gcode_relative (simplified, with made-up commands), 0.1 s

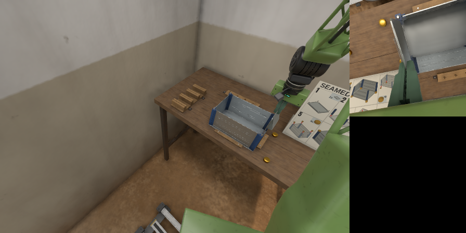R 617 -73 200, 0 0 -100, 45 89 0, 1. Camera 17 217 706, 66 19 -73, 28 -96 0

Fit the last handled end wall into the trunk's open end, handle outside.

G91 G1 X-0.4 Y-0.4 Z-16.4 A0.0 B0.0 C0.0 S0.0
